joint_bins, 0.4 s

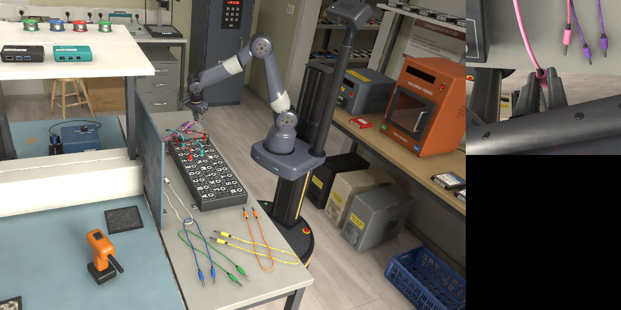R joints 44 32 89 -20 65 -42, 315 -341 117, -29 -16 -94, 16 -98 12, 12. Torso joints 471. Base. Camera 1418 873 924, -65 -56 -52, -70 70 12

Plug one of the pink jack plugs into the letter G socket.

143 82 141 173 119 95 0 128 128 128 128
